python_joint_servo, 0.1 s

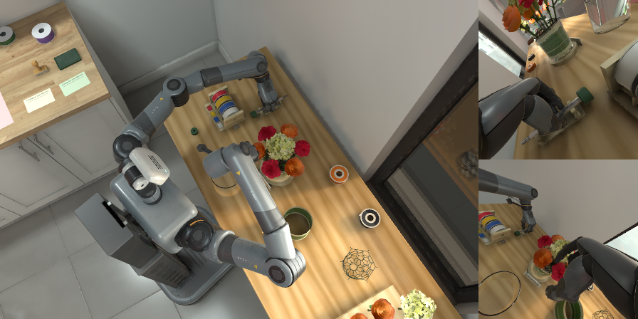R joints 107 89 -52 128 -76 97 -112, 350 -113 322, 0 1 -100, 100 -1 0, 31, tips 17 13 123, 26 79 125, 6 44 75, -13 40 67. L joints 81 35 -69 48 125 -81 -79, 667 94 32, -1 -4 -100, 23 97 -4, 12, tips 17 -32 123, 25 -61 125, 6 -60 125, -13 -40 67. Torso joints 580. Base. Camera 42 -502 1558, 22 30 -93, 73 -68 -4
right.servo_j([1.875, 1.547, -0.909, 2.227, -1.333, 1.689, -1.958])
right.gripper.move(0.031)
right.move_thumb(0.017, 0.013, 0.123)
right.move_index(0.026, 0.079, 0.125)
right.move_middle(0.006, 0.044, 0.075)
right.move_ring(-0.013, 0.040, 0.067)
left.servo_j([1.412, 0.616, -1.204, 0.836, 2.179, -1.405, -1.383])
left.gripper.move(0.012)
left.move_thumb(0.017, -0.032, 0.123)
left.move_index(0.025, -0.061, 0.125)
left.move_middle(0.006, -0.060, 0.125)
left.move_ring(-0.013, -0.040, 0.067)
torso.move(0.580)
base.move(0.000, 0.000, 0.000)

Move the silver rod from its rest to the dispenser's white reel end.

right.servo_j([1.875, 1.546, -0.909, 2.227, -1.333, 1.690, -1.958])
right.move_thumb(0.017, 0.014, 0.123)
right.move_middle(0.006, 0.044, 0.074)
left.servo_j([1.412, 0.616, -1.204, 0.835, 2.179, -1.405, -1.383])
left.gripper.move(0.004)
left.move_thumb(0.017, -0.036, 0.123)
left.move_index(0.025, -0.056, 0.125)
left.move_middle(0.006, -0.056, 0.125)
